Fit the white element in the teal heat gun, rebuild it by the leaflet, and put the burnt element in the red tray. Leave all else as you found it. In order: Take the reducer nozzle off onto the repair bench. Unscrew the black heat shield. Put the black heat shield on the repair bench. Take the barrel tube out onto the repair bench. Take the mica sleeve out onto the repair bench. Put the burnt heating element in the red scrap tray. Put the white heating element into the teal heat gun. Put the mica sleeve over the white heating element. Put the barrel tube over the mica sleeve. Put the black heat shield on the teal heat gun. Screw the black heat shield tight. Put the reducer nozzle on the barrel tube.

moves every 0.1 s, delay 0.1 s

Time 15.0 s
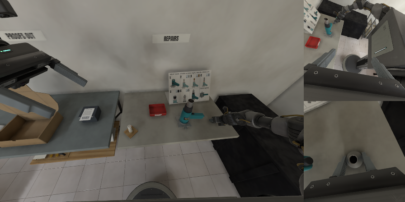C545 R632682374501585553600500499045e638580292 L455540295574567492501487401110e356536282

hold
hold
R500496500
R500490500
R500479500
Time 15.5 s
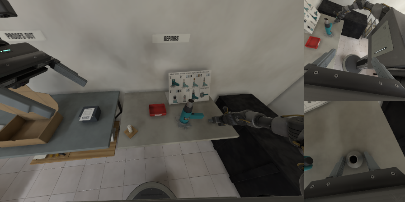C545 R632681374501585553600500499057e639579291 L455540295574567492501487401110e356536282

R499468500
R498457499499504503500
R494450499497511507500
R490448498495522513516
R486449498493533519500e503476502
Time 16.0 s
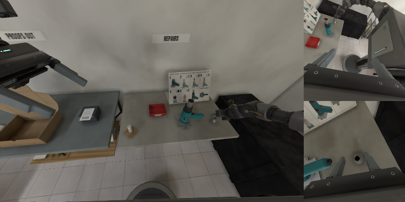C545 R630660374501587550598509484057e645568287 L455540295574567492501487401110e356536282

R482450498491541522500e498477508
R478452498490545522500e494480512
R475454497490546520500e490481517
R473455497490547519500e487481520
R470457498490547518500e483481524
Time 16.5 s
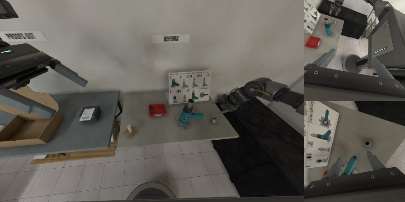C545 R619635372501593536552531420073e642557293 L455540295574567492501487401110e356536282

R467458498490548517500e478475527 Le500500500
R464461498490548514500e474464528
R461463498489550513500e469454528
R458467498489550511500e464452527
R455471499490550510500e459453526
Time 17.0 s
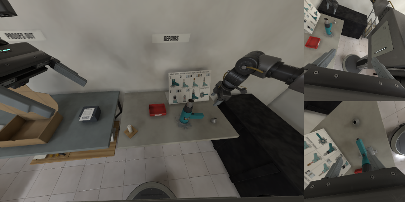C545 R603618371500598521474521406073e633544303 L455540295574567492501487401110e356536282

R452478500490550508500e454457525
R451486501490550506500e450465524
R450497501491547504500e450482525
R451510502492543502500
R459522502494532502500
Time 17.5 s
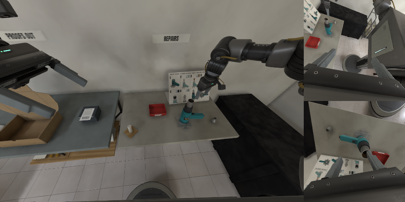C545 R576612372501600503407502463073e606527318 L455540295574567492501487401110e357536282

R474530502496518501500
R488537501499508501500
R496544500
R499546500
R500543500
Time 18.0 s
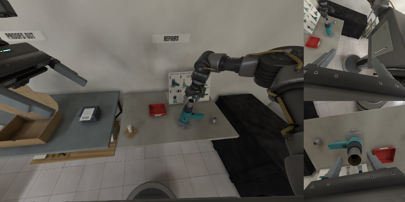C545 R568631372500600500402500480073e600541324 L455540295574567492501487401110e356536282

R500534500
R500522500
R500511500500500500500
hold
R500501499
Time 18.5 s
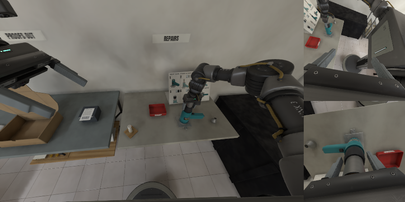C545 R568642372500600500402500480073e599548325 L455540295574567492501487401110e356536282

hold
R500500500
R501500500500500500460
R501500500500500500460
R500500500500500500460
R500499500500500500460
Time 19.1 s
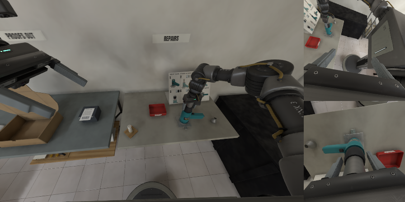C545 R568642372500600500402500480071e599548325 L455540295574567492501487401110e356536282

R500499500500500500460
R501499500500500500490
R501499500500496500490
R501499500500477500490
R501499500500456500500e494487501
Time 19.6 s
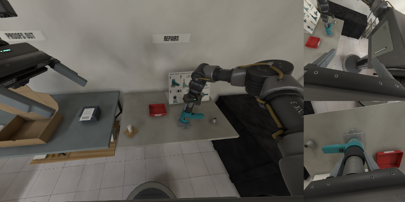C545 R568642372500600500403500475056e599547325 L455540295574567492501487401110e356536282

R501499500500445500500
R501499500500442499500
R501499500500442499500e499496500
R501499500500441499500e500500500
R501498500500442499500e500500500
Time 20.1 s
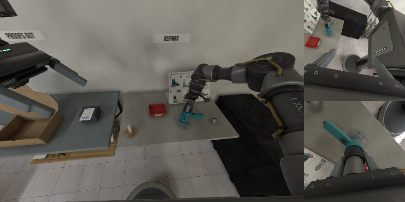C545 R568642372500600500466499406056e597543325 L455540295574567492501487401110e356536282

R501498500500442499500
R501498500500442499500e500499500
R501498500501441500500
R501498500500442500500e500500500
R501498500500441500500e500500500
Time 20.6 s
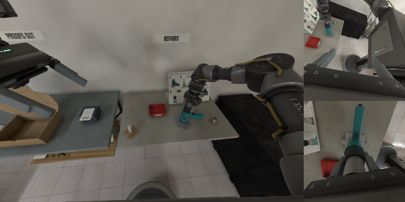C545 R568642372500600499563500422056e597543325 L455540295574567492501487401110e356536282

R501498500501442500500e500500500
R501497500501442500500e500499500
R501497500501442500500e503500499
R501497500500442500500
R501497500500442500500e500500500
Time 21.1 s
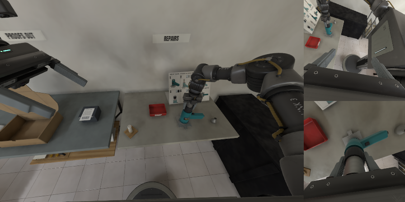C545 R568642372500600500599500513056e597543325 L455540295574567492501487401110e356536282

R501497500500442500500
R501497500500442500500e502498499
R501497500500441500500e502498499
R501497500500442500500
R501497500500442500500e502498499
